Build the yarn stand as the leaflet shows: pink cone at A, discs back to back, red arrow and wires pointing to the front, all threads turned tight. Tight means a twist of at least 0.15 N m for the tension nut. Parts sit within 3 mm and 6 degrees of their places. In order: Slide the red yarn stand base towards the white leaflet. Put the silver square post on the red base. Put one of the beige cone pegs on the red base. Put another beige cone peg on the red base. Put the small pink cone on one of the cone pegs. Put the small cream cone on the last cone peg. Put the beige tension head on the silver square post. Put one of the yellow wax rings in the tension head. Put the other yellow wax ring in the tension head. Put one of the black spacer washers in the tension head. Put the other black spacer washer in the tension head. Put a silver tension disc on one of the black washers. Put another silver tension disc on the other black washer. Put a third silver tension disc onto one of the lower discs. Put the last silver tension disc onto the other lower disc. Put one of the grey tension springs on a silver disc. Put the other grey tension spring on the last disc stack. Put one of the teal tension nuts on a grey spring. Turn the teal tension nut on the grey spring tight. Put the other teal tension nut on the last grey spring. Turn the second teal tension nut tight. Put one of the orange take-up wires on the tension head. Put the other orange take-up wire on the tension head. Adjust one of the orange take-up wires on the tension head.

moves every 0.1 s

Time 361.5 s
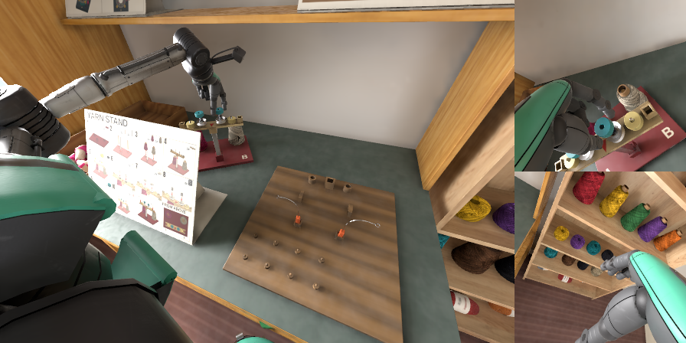C542 R621518235500600500561501579096t515488623i521606624m504606625r487607622l472604602e603527153 L467572405501600501508501400006t497467624i532438626m507455570r490458561l478459556e409533319 E537538

Lt511508500i490492500
Lt517508500i484493500
Lt515505500i486497500
Lt509498499i492503499
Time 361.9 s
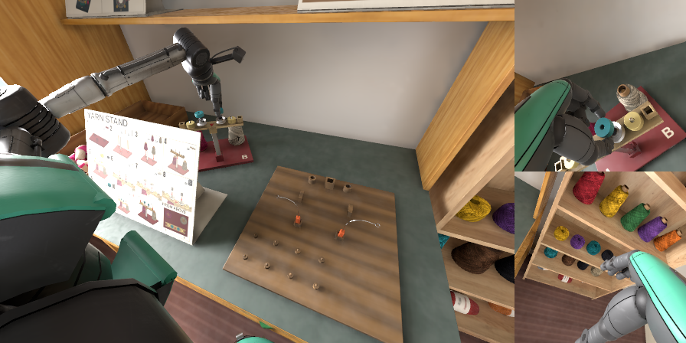C542 R621518235500600500561501579096t515488623i521606624m504606625r487607622l472604602e603527153 L467572405501600501508501400017t515475624i516430626m507455570r490458561l478459556e409533319 E537538

Lt504490498i499510498
Lt501485497i501515497
Lt497486497i502514497
Li502514497
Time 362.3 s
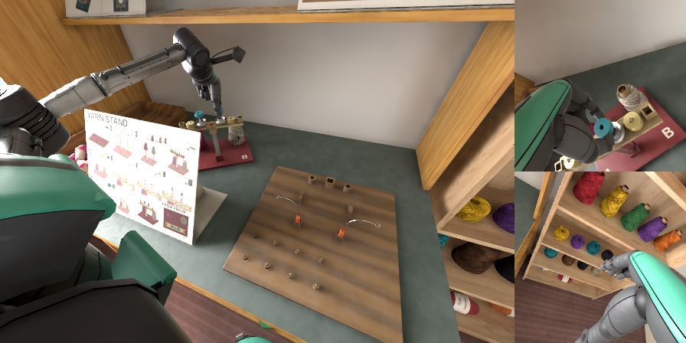C542 R621518235500600500561501579096t515488623i521606624m504606625r487607622l472604602e603527153 L467572405501600501508501400011t515471624i515434625m507455570r490458561l478459556e409533318 E537538

Li504514496
Lt497486497i504515496
Lt497485497i505515496
Lt497484497i505515496
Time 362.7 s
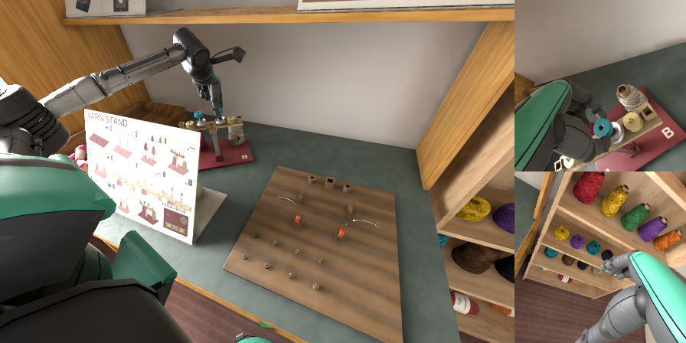C542 R621518235500600500561501579096t515488623i521606624m504606625r487607622l472604602e603527153 L467572405501600501508501400011t510471624i519435626m507455570r490458561l478459556e409533319 E537538

Lt498483497i504515496
Lt500483497i502516496
Lt502483498i499515496
Lt497498500i503502500
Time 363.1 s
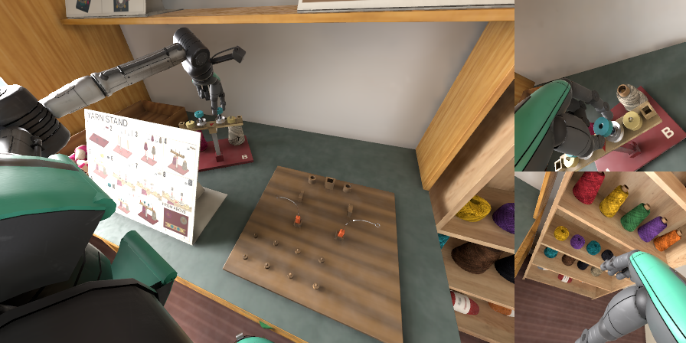C542 R621518235500600500561501579096t515488623i521606624m504606625r487607622l472604602e603527153 L467572405501600501508501400003t502465624i528440626m507455570r490458561l478459556e409533319 E537538

Lt496501500i504499500
Lt496503500i504498500
Lt499505500i500495500
Lt507508500i493492500
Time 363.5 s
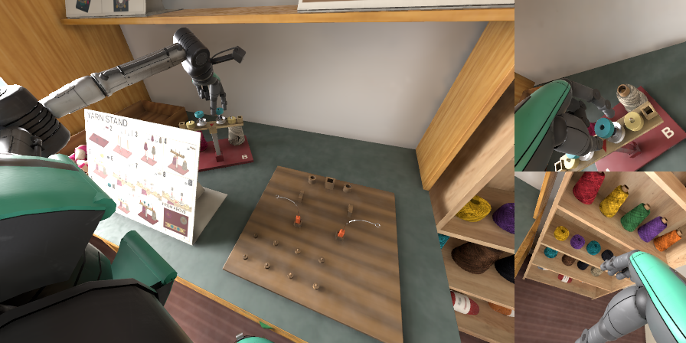C542 R621518235500600500561501579096t515488623i521606624m504606625r487607622l472604602e603527153 L467572405501600501508501400006t498468624i532438626m507455570r490458561l478459556e409533318 E537538

Lt515509500i486492500
Lt517507500i485494500
Lt512501499i490500499
Lt506493498i497508498
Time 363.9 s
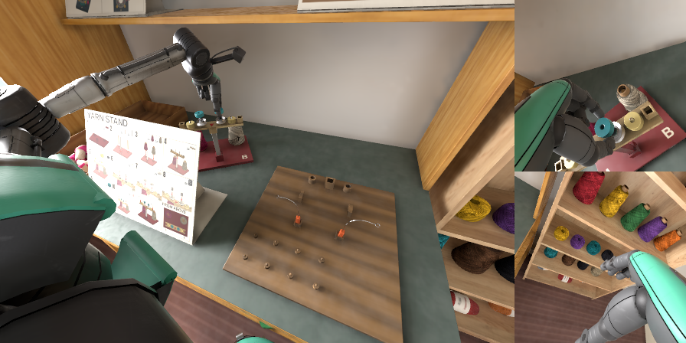C542 R621518235500600500561501579096t515488623i521606624m504606625r487607622l472604602e603527153 L467572405501600501508501400017t516475624i515431625m507455570r490458561l478459556e409533319 E537538

Lt502486497i501514497
Lt501485497i502515497
Lt497487497
Lt496487497i502514497
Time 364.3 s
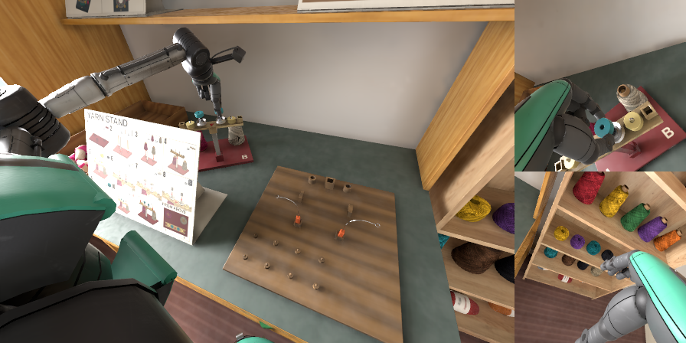C542 R621518235500600500561501579096t515488623i521606624m504606625r487607622l472604602e603527153 L467572405501600501508501400011t515471624i516434625m507455570r490458561l478459556e409533318 E537538

Lt496486497i504514496
Lt496485497
Lt497484497i505515496
Lt498483497i504515496
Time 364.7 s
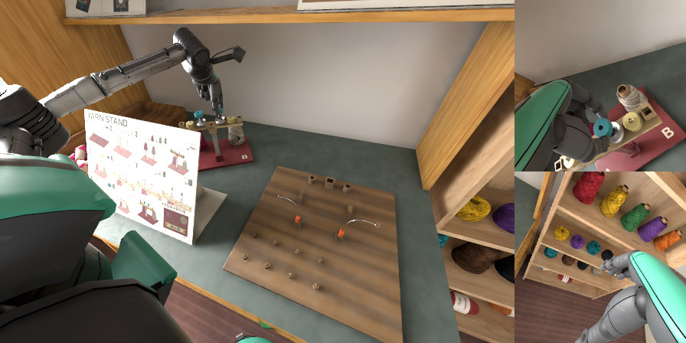C542 R621518235500600500561501579096t515488623i521606624m504606625r487607622l472604602e603527153 L467572405501600501508501400009t508470624i520435625m507455570r490458561l478459556e409533319 E537538

Lt499483497i503516496
Lt501483498i500516496
Li498515496
Lt497500500i504500500
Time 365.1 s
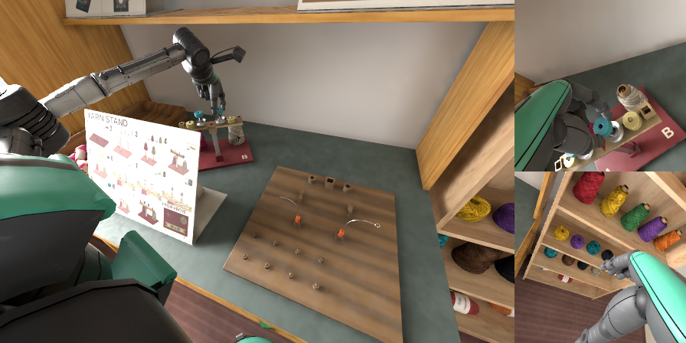C542 R621518235500600500561501579096t515488623i521606624m504606625r487607622l472604602e603527153 L467572405501600501508501400001t501464624i528440626m507455570r490458561l478459556e409533319 E537538

Lt496503500i505497500
Lt498505500i503496500
Lt504508500i497493500
L500500500t512509500i489492500
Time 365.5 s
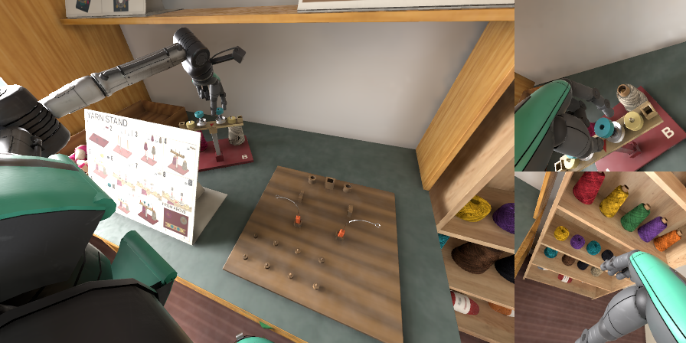C542 R621518235500600500561501579096t515488623i521606624m504606625r487607622l472604602e604527153 L467572405501600501508501400008t499469624i531437626m507455570r490458561l478459556e409533318 E537538

Lt517508500i484493500
Lt514503500i487497500
Lt508496499i493504499
Lt503488498i499512498
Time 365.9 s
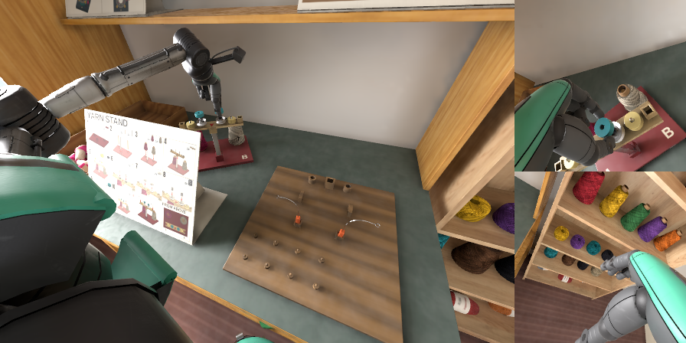C542 R621518235500600500561501579096t515488623i521606624m504606625r487607622l472604602e603527153 L467572405501600501508501400016t516474624i515431625m507455570r490458561l478459556e409533319 E537538

Lt501485497i502516497
Lt497487497
Lt497487497i503514496
Lt496487497i503514496
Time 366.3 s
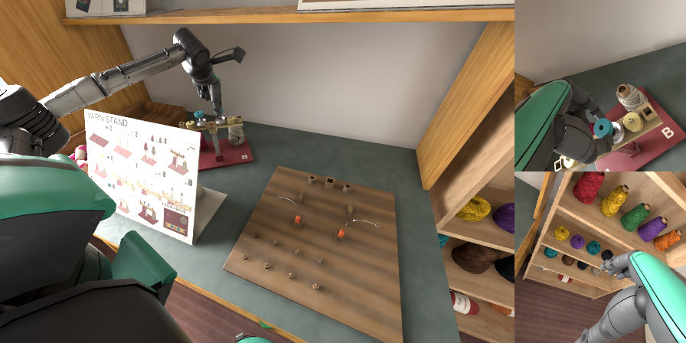C542 R621518235500600500561501579096t515488623i521606624m504606625r487607622l472604602e603527153 L467572405501600501508501400011t514471624i516434626m507455570r490458561l478459556e409533319 E537538

Lt497486497i504514496
Lt497484497i505514496
Lt497483497i504515496
Lt498483497i503516496
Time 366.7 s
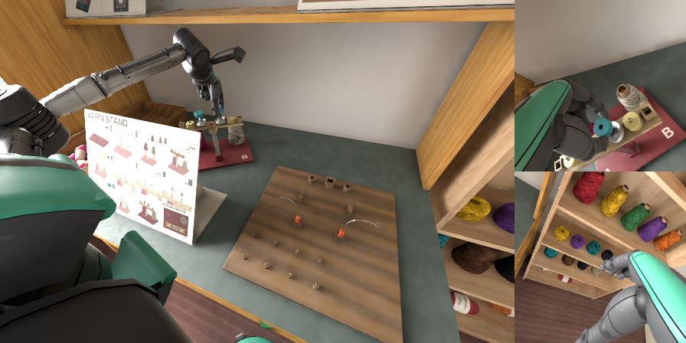C542 R621518235500600500561501579096t515488623i521606624m504606625r487607622l472604602e603527153 L467572405501600501508501400007t506468624i524436626m507455570r490458561l478459556e409533319 E537538

Lt500483497
Li500515496
Lt497499500i504502499
Lt496502500i505499499
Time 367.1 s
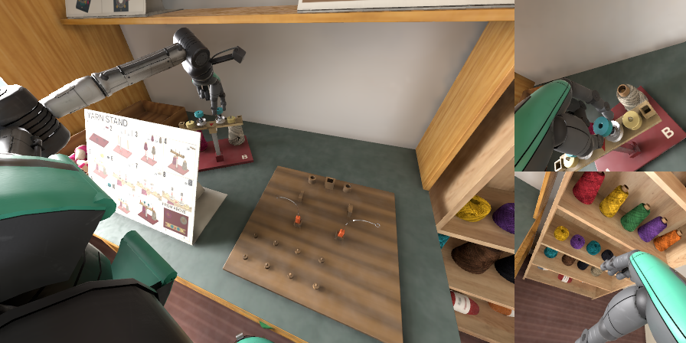C542 R621518235500600500561501579096t515488623i521606624m504606625r487607622l472604602e603527153 L467572405501600501508501400002t500465624i530440625m507455570r490458561l478459556e409533319 E537538

Lt496503501i503497500
Lt501506500i499494500
Lt509508500i492492500
Lt516508499i485492500
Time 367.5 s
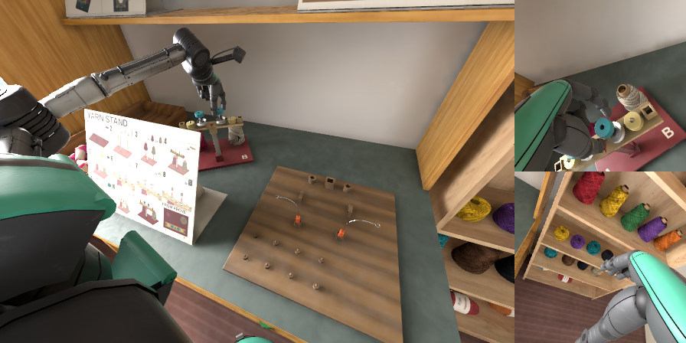C542 R621518235500600500561501579096t515488623i521606624m504606625r487607622l472604602e603527153 L467572405501600501508501400012t503472624i527433625m507455570r490458561l478459556e409533318 E537538

Lt516506499i485495500
Lt511500499i491501500
Lt505491499i498509499
Lt501485498i501515498
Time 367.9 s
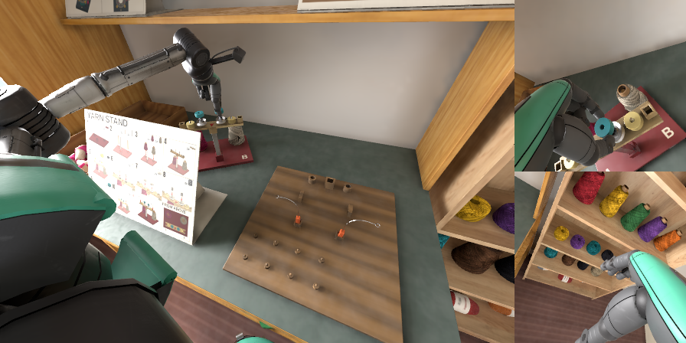C542 R621518235500600500561501579096t515488623i521606624m504606625r487607622l472604602e603527153 L467572405501600501508501400013t517472624i515433625m507455570r490458561l478459556e409533318 E537538

Lt497486497i502515497
hold
Lt497487497i503514496
Lt497487497i504515496
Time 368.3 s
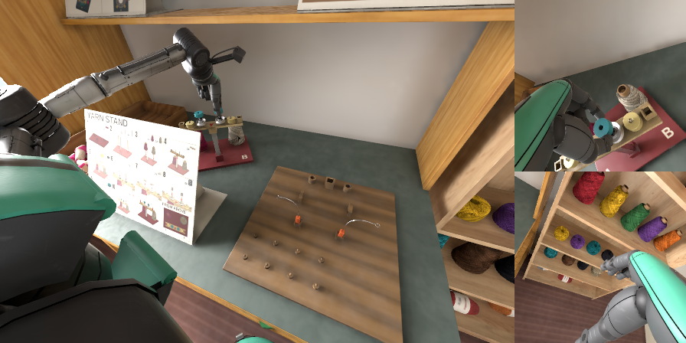C542 R621518235500600500561501579096t515488623i521606624m504606625r487607622l472604602e603527153 L467572405501600501508501400011t513471624i516434626m507455570r490458561l478459556e409533319 E537538

Lt497486497i505515496
Lt497484497i505515496
Lt498483497i504516496
Lt499483497
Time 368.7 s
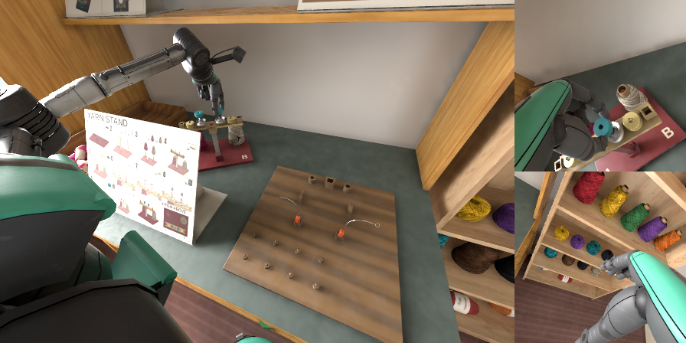C542 R621518235500600500561501579096t515488623i521606624m504606625r487607622l472604602e603527153 L467572405501600501508501400006t505468624i525437626m507455570r490458561l478459556e409533319 E537538

Lt501483498i500516496
Lt497497500i504503499
Lt496500500i504500499
Lt496503500i504497500
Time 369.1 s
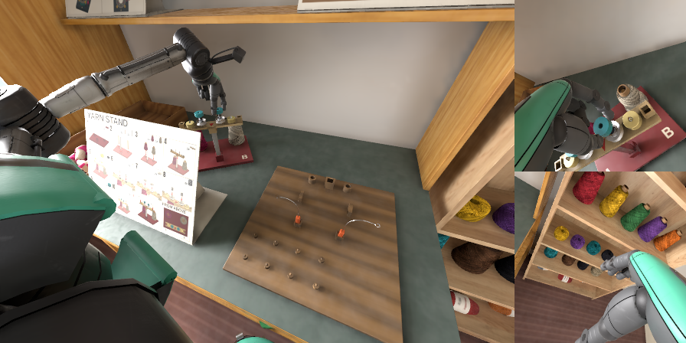C542 R621518235500600500561501579096t515488623i521606624m504606625r487607622l472604602e603527153 L467572405501600501508501400003t499465624i530440625m507455570r490458561l478459556e409533319 E537538

Lt499505500i501496500
Lt506508500i495493500
Lt514509500i488492500
Lt517507500i484493500
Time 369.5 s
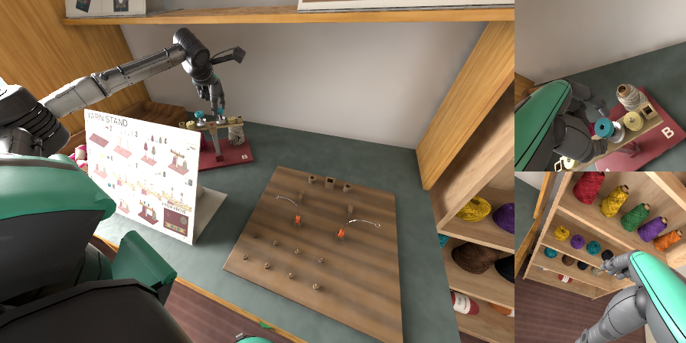C542 R621518235500600500561501579096t515488623i521606624m504606625r487607622l472604602e603527153 L467572405501600501508501400015t507474624i523431625m507455570r490458561l478459556e409533318 E537538

Lt513502500i489498500
Lt507494499i495506499
Lt502487498i500514498
Lt501485497i502516497
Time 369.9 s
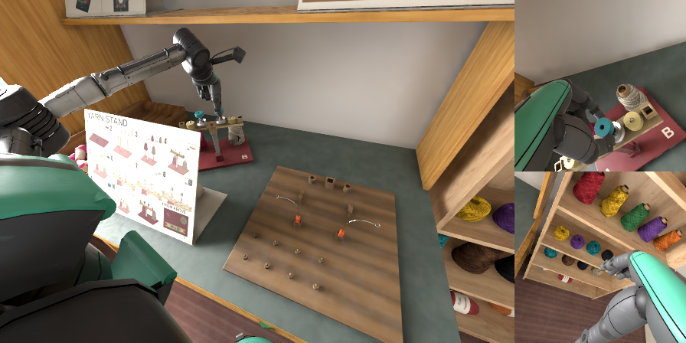C542 R621518235500600500561501579096t515488623i521606624m504606625r487607622l472604602e603527153 L467572405501600501508501400012t516472624i515434625m507455570r490458561l478459556e409533318 E537538

Lt497487497
hold
Lt496486496i503514496
Lt496485497i504514496
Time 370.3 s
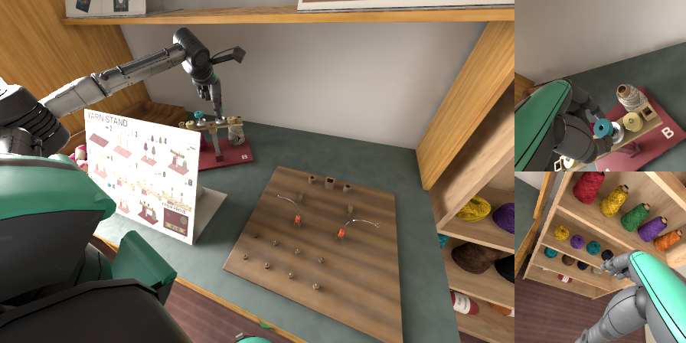C542 R621518235500600500561501579096t515488623i521606624m504606625r487607622l472604602e603527153 L467572405501600501508501400011t512471624i517434626m507455570r490458561l478459556e409533319 E537538

Lt496484497i505515496
Lt497483497i505515496
Lt499483497i504516496
Lt501483497i501516496
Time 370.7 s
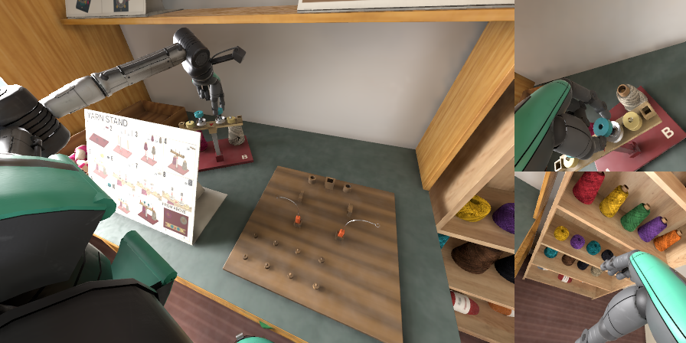C542 R621518235500600500561501579096t515488623i521606624m504606625r487607622l472604602e603527153 L467572405501600501508501400005t503467624i526438626m507455570r490458561l478459556e409533319 E537538

hold
Lt497499500i503501500
Lt496502500i505498499
Lt497504500i504497499
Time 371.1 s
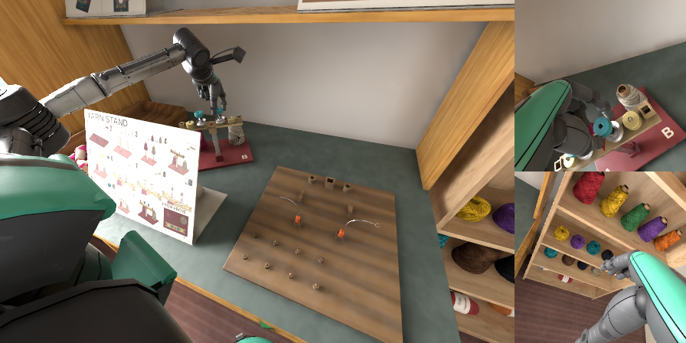C542 R621518235500600500561501579096t515488623i521606624m504606625r487607622l472604602e603527153 L467572405501600501508501400004t499466624i531439625m507455570r490458561l478459556e409533319 E537538

Lt502506500i498493500
Lt510509500i490491500
Lt516508500i484492500
Lt515504500i486497500
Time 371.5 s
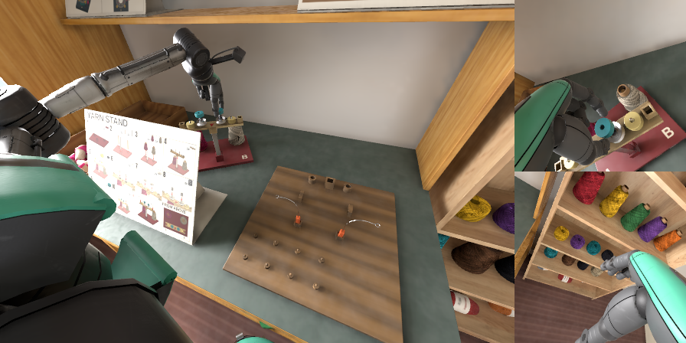C542 R621518235500600500561501579096t515488623i521606624m504606625r487607622l472604602e603527153 L467572405501600501508501400017t510475624i519430625m507455570r490458561l478459556e409533318 E537538

L500500500t509498499i492503500
Lt504490498i499511499
Lt502485497i502516497
Lt498486498i502515497
Lt497487497
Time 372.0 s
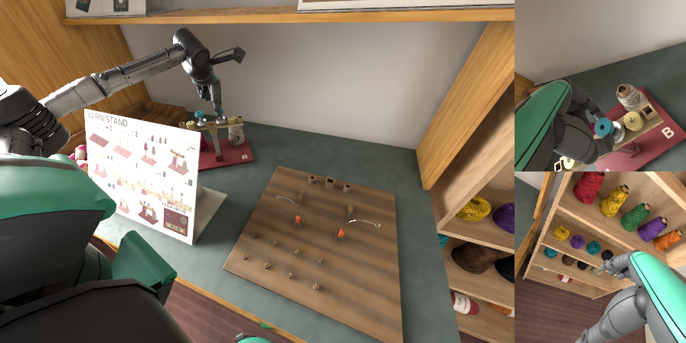C542 R621518235500600500561501579096t515488623i521606624m504606625r487607622l472604602e603527153 L467572405501600501508501400012t516472624i515434625m507455570r490458561l478459556e409533318 E537538

Li503514496
Lt497486496i505514495
Lt496485497i505515496
Lt496484497i505515496
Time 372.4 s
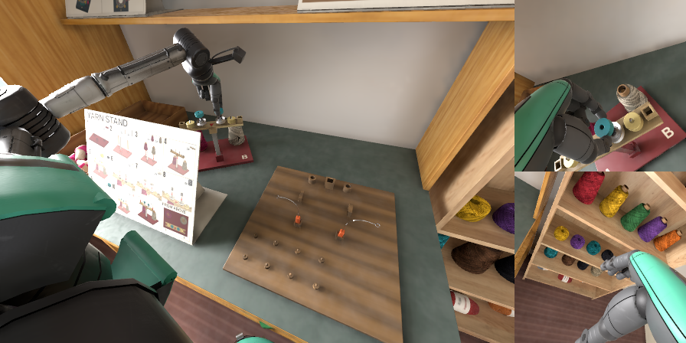C542 R621518235500600500561501579096t515488623i521606624m504606625r487607622l472604602e603527153 L467572405501600501508501400011t510471624i519435625m507455570r490458561l478459556e409533319 E537538

Lt498483497i504516496
Lt500483498i502516496
Lt502483498
Lt497498500i503502500
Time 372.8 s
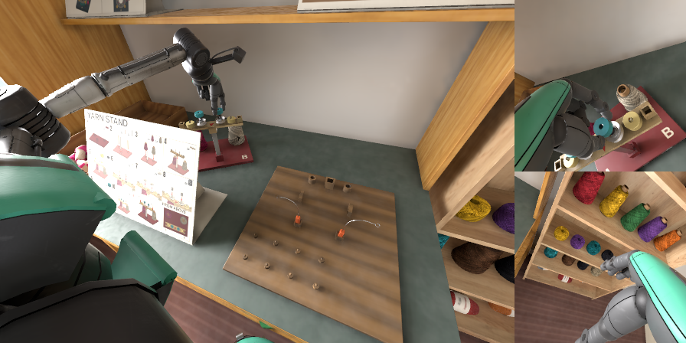C542 R621518235500600500561501579096t515488623i521606624m504606625r487607622l472604602e603527153 L467572405501600501508501400003t501465624i527440626m507455570r490458561l478459556e409533319 E537538

Lt496501500i504499500
Lt497503500i505498500
Lt500505500i501495500
Lt507508500i493492500
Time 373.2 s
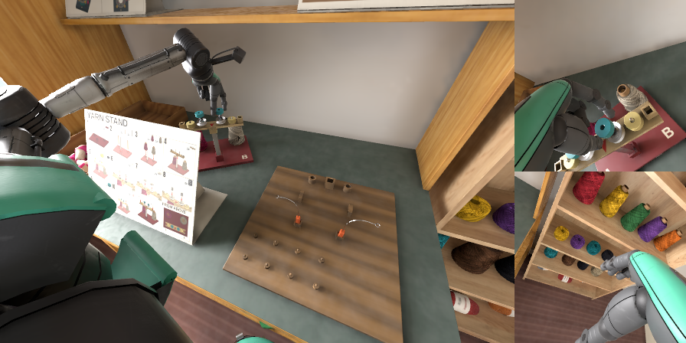C542 R621518235500600500561501579096t515488623i521606624m504606625r487607622l472604602e603527153 L467572405501600501508501400006t498467624i532438626m507455570r490458561l478459556e409533318 E537538

Lt515509500i486492500
Lt516507500i484494500
Lt512501499i490500499
Lt505493499i496508499
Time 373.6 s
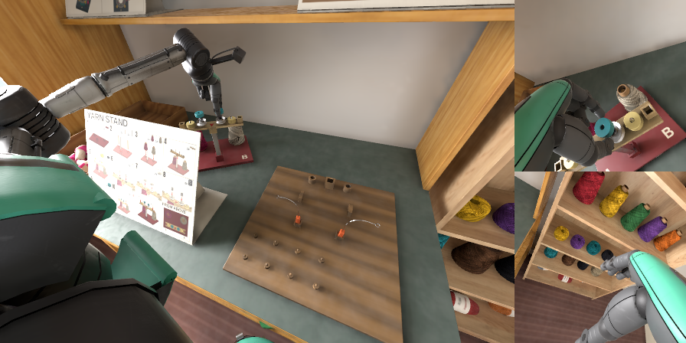C542 R621518235500600500561501579096t515488623i521606624m504606625r487607622l472604602e603527153 L467572405501600501508501400018t515475624i516430626m507455570r490458561l478459556e409533319 E537538

Lt502486497i501515497
Lt501485497i502515497
Lt497487497
Lt497487497i503514496
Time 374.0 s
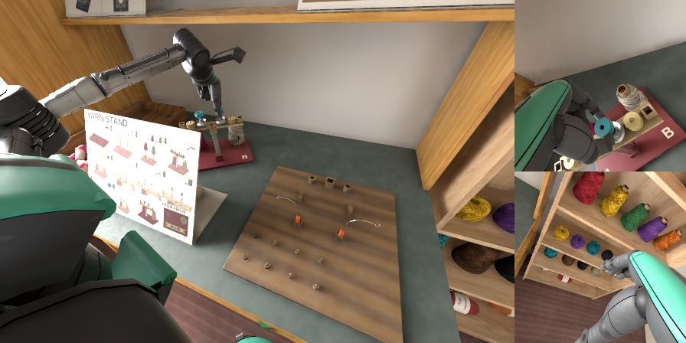C542 R621518235500600500561501579096t515488623i521606624m504606625r487607622l472604602e603527153 L467572405501600501508501400012t516471624i515434625m507455570r490458561l478459556e409533318 E537538

Lt496486497i504514496
Lt497485497i505515496
Lt497484497i505515496
Lt498483497i504516496
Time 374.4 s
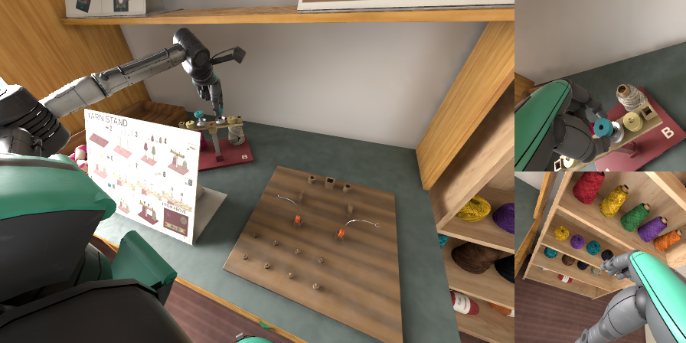C542 R621518235500600500561501579096t515488623i521606624m504606625r487607622l472604602e603527153 L467572405501600501508501400009t509470624i521435626m507455570r490458561l478459556e409533319 E537538

Lt499483497i502516496
Lt501483498i500516496
hold
Lt497500500i504500500
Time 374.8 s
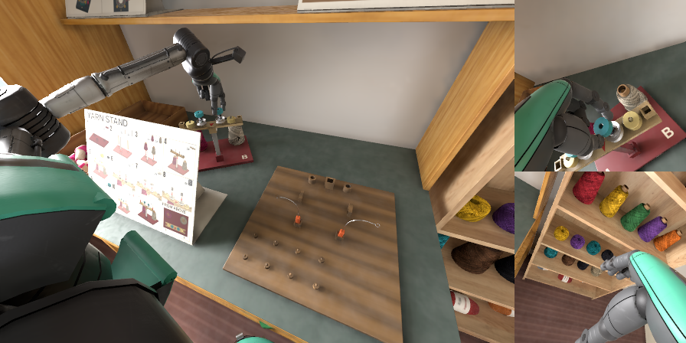C542 R621518235500600500561501579096t515488623i521606624m504606625r487607622l472604602e603527153 L467572405501600501508501400002t501465624i528440626m507455570r490458561l478459556e409533319 E537538

Lt496503500i505497500
Lt498505500i503496500
Lt504508500i496493500
Lt512509500i488492500
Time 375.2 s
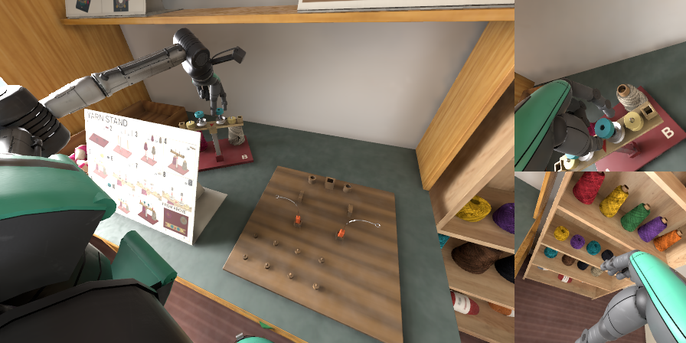C542 R621518235500600500561501579096t515488623i521606624m504606625r487607622l472604602e604527153 L467572405501600501508501400007t499468624i531437626m507455570r490458561l478459556e409533318 E537538

Lt517508500i484493500
Lt514503500i487497500
Lt508496499i494504499
Lt503488498i499512498
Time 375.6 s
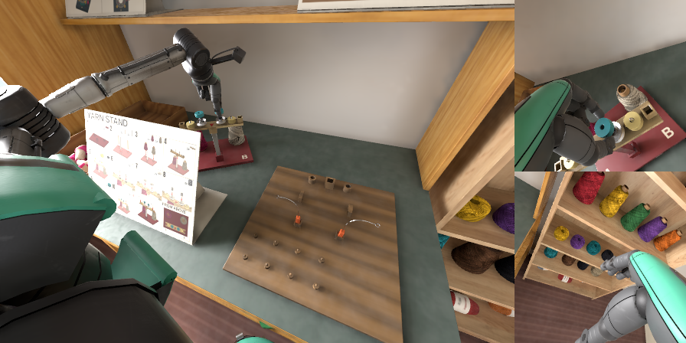C542 R621518235500600500561501579096t515488623i521606624m504606625r487607622l472604602e603527153 L467572405501600501508501400016t516474624i515431626m507455570r490458561l478459556e409533319 E537538

Lt501485497i502516497
Lt497487497i502514497
Lt497487497
Lt496487497i503514496
